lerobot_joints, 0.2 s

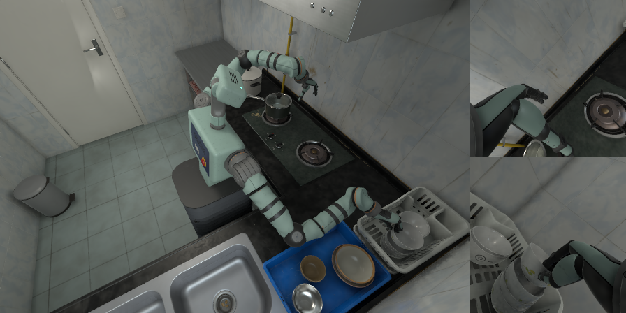R joints 15 64 10 94 30 -88 91, 499 -665 174, 25 -44 -86, 42 -76 50, 0, tips 12 34 104, 18 44 105, 4 45 106. L joints 128 38 -79 83 119 -104 106, 530 -25 402, 0 0 -100, -100 0 0, 81, tips 13 10 103, 18 -89 104, 3 -90 105. Torso joints 224. Base. Camera -181 -700 1061, 25 59 -77, 89 -45 -5
{"right_j1.pos": 14.7, "right_j2.pos": 64.3, "right_j3.pos": 9.7, "right_j4.pos": 93.7, "right_j5.pos": 29.9, "right_j6.pos": -87.6, "right_j7.pos": 90.5, "right_grip.pos": 0, "right_thumb_x.pos": 12.1, "right_thumb_y.pos": 33.7, "right_thumb_z.pos": 104.0, "right_index_x.pos": 17.8, "right_index_y.pos": 43.9, "right_index_z.pos": 105.3, "right_middle_x.pos": 3.7, "right_middle_y.pos": 44.6, "right_middle_z.pos": 106.0, "left_j1.pos": 128.2, "left_j2.pos": 38.2, "left_j3.pos": -79.2, "left_j4.pos": 82.6, "left_j5.pos": 119.1, "left_j6.pos": -103.9, "left_j7.pos": 105.5, "left_grip.pos": 100, "left_thumb_x.pos": 12.7, "left_thumb_y.pos": 10.3, "left_thumb_z.pos": 103.3, "left_index_x.pos": 17.8, "left_index_y.pos": -89.0, "left_index_z.pos": 104.3, "left_middle_x.pos": 3.5, "left_middle_y.pos": -89.5, "left_middle_z.pos": 105.2, "t1.pos": 223.7, "forward.pos": 0.0, "left.pos": 0.0, "turn_left.pos": 0.0}

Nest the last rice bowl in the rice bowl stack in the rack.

{"right_j1.pos": 12.1, "right_j2.pos": 62.9, "right_j3.pos": 8.2, "right_j4.pos": 93.9, "right_j5.pos": 23.8, "right_j6.pos": -83.0, "right_j7.pos": 93.2, "right_grip.pos": 0, "right_thumb_x.pos": 13.2, "right_thumb_y.pos": 54.9, "right_thumb_z.pos": 94.1, "right_index_x.pos": 16.1, "right_index_y.pos": 27.0, "right_index_z.pos": 97.0, "right_middle_x.pos": 4.1, "right_middle_y.pos": 34.9, "right_middle_z.pos": 100.6, "left_j1.pos": 128.2, "left_j2.pos": 38.3, "left_j3.pos": -79.2, "left_j4.pos": 82.6, "left_j5.pos": 119.2, "left_j6.pos": -104.0, "left_j7.pos": 105.5, "left_grip.pos": 100, "left_thumb_x.pos": 12.7, "left_thumb_y.pos": 10.3, "left_thumb_z.pos": 103.3, "left_index_x.pos": 17.8, "left_index_y.pos": -89.0, "left_index_z.pos": 104.3, "left_middle_x.pos": 3.5, "left_middle_y.pos": -89.5, "left_middle_z.pos": 105.2, "t1.pos": 223.4, "forward.pos": 0.0, "left.pos": -0.2, "turn_left.pos": 0.0}
